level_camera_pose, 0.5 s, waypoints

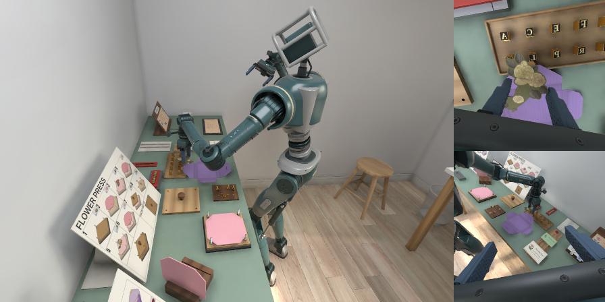R 184 323 1394, -61 47 -64, -79 -39 47, 110. L -182 666 1052, 0 100 -1, 24 1 97, 56. Base. Camera 754, 2 51 86, 100 -5 0
R546581599439547436421461547110 L455667513500600499524501597056 B500500500

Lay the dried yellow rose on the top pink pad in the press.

L455667513500600499524501597055 B480509521
